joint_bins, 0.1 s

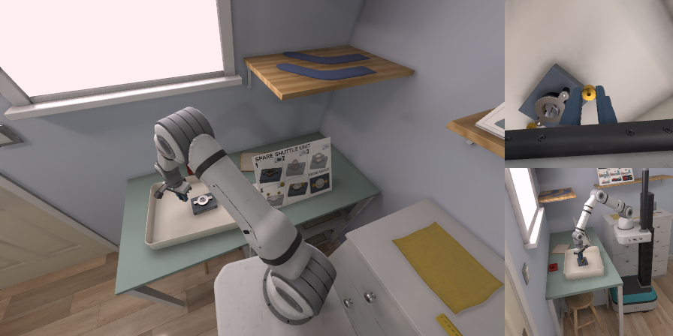R joints -36 51 93 0 36 -110, 535 342 92, 0 0 -100, 57 82 0, 18. Torso joints 598. Base. Head -14 48. Camera 0 132 828, 65 -16 -74, -24 -97 0

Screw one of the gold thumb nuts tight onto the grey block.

131 125 135 128 124 95 28 128 128 128 128 128 128
